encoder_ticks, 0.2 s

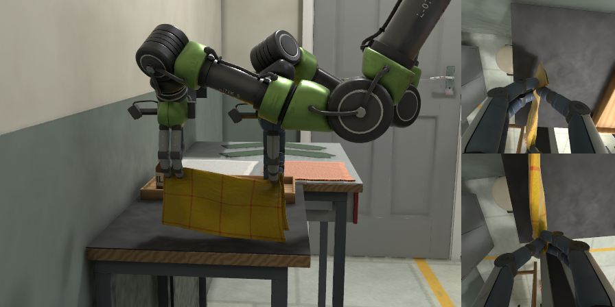R joints -41 10 106 31 -89 134, 399 129 927, 0 0 -100, 6 -100 0, 0, tips 0 2 144, 12 12 148, -12 18 145. L joints -2 21 91 41 -103 108, 590 132 932, 1 0 -100, 5 -100 0, 0, tips 0 6 142, 12 -7 145, -12 -8 146. Torso joints 658. Base. Camera 315 1102 1154, 16 -97 -19, -99 -17 -1
1583,2159,3253,2397,1037,3576,0,0,2,144,12,12,148,-12,18,145,2024,2289,3081,2516,875,3276,0,0,6,142,12,-7,145,-12,-8,146,658,0,0,2048

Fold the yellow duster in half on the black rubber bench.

1581,2160,3253,2398,1038,3578,0,0,11,138,12,-3,142,-12,17,144,2026,2296,3088,2521,860,3284,0,0,0,140,12,-1,142,-12,-2,143,658,0,0,2048
